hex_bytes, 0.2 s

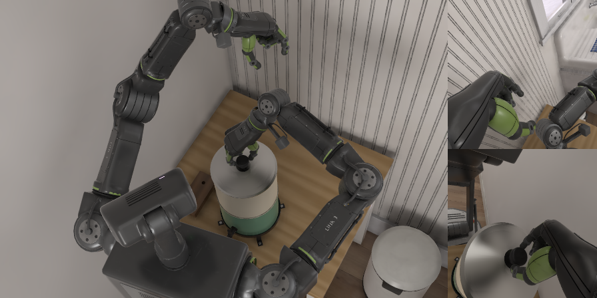R -93 1395 778, 0 100 0, -94 0 -33, 19, tips 15 23 124, 15 71 125, 7 44 74, -10 40 66, -22 39 59. L -1 1022 830, 24 96 -14, -91 17 -38, 33, tips 15 -14 124, 15 -80 126, 6 -43 74, -10 -40 66, -21 -39 60. Base. Camera 1771, -9 86 50, 99 10 0

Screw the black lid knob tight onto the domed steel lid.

8018068007FE804984D8F8018288018017FD801800800800800800800800800800800800800800800800A93800800800800800800800800800800800800800800800800800800
